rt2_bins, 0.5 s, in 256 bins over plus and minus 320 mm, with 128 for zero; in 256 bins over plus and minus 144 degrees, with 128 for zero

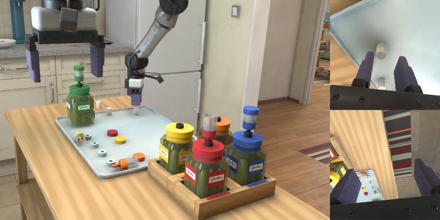R 518 9 1190, 0 0 -100, 0 -100 0, 94. L -210 481 872, 0 1 -100, 86 -51 0, 38. Base. Camera 1127 -144 1330, -82 47 -32, 49 87 4

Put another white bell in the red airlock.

0 128 128 128 128 128 128 0 127 128 127 128 128 128 152 128 128 128
